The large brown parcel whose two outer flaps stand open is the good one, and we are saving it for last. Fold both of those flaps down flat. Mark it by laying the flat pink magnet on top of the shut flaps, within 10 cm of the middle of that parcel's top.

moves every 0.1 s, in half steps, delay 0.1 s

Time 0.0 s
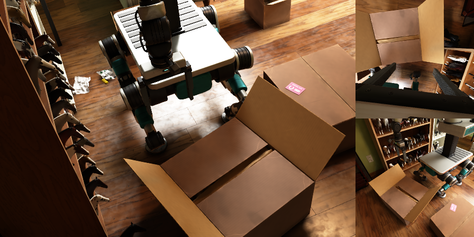C546 R462741490500600500407500465128e454594534

hold
R491510486497500500500
R479528464493498496500
R465550438487496493500
R456564418483494492500
R451572409480494492500
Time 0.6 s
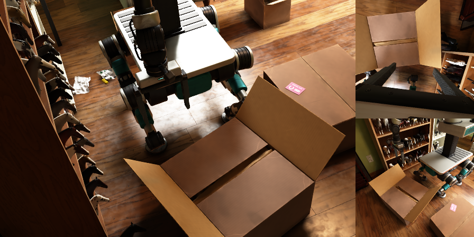C546 R455750478504600492408500462128e448602531

R448574403478494491500
R446576402478494491500
R446578402477494490500
R451586411478496491500
R457596422480496492500
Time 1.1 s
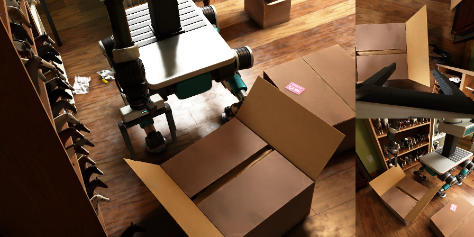C546 R444766459511597479409501458128e432627528

R469608442484496494500
R479620461
R491622481
R500614494
R519582509
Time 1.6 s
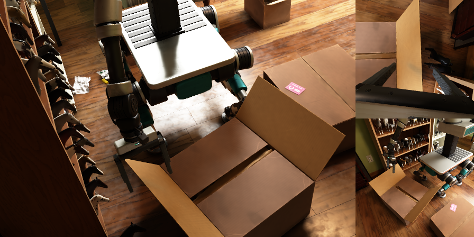C546 R440792451514595473410501456128e430660531

R539538525
R561490540
R576456554
R588440564
R595440571
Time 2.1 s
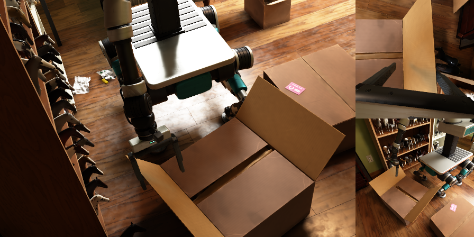C546 R453790460514595472410500457128e436649527

R598454577
R601468577
R604490579
R604508576
R602530575
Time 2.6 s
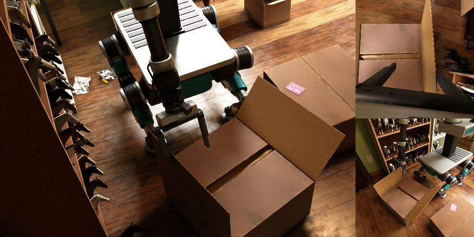C546 R479785478514595472410500457128e456633523

R598550571
R588570564
R577588555
R564600546
R553606540
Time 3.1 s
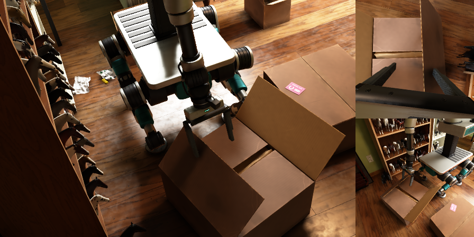C546 R496800490514595472410500457128e476647526

R538596530
R526576519
R517556511
R510544507
R504530504
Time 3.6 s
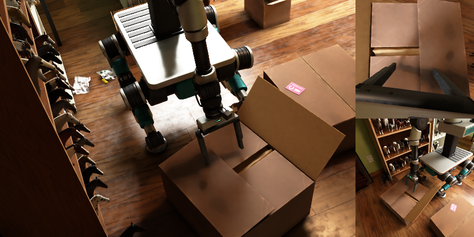C546 R502817495514595472410500457128e482664531

R501516501
R500504500
R500502500500500500500
hold
hold
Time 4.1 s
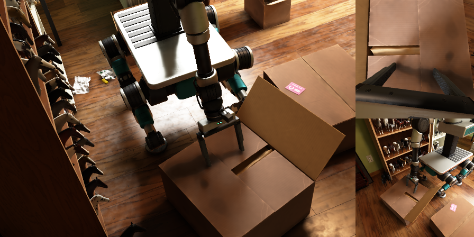C546 R502819495513595472410500457128e483666532

R512488508
R528468517500496500500
R551442528500492500500
R565422536500490500500
R575412542501488499500
